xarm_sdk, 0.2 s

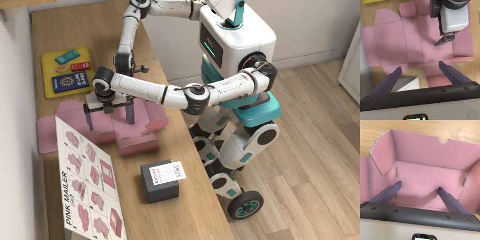R 496 -24 15, 0 0 -100, 9 100 0, 127. L 602 120 117, -1 -19 -98, -100 8 0, 128. Base. Camera 748 1175 1199, -26 -65 -72, -93 37 1
right.set_servo_cartesian([496.4, -24.0, 14.8, 180.0, 0.3, 175.0])
right.set_gripper_position(845)
left.set_servo_cartesian([602.5, 119.7, 117.4, -179.7, -10.9, -94.9])
left.set_gripper_position(850)
base.move(0.0, 0.0, 0.0)

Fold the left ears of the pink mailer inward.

right.set_servo_cartesian([496.0, -24.2, -1.1, 180.0, 0.0, 175.2])
right.set_gripper_position(850)
left.set_servo_cartesian([605.2, 119.9, 114.1, -179.9, -10.9, -94.9])
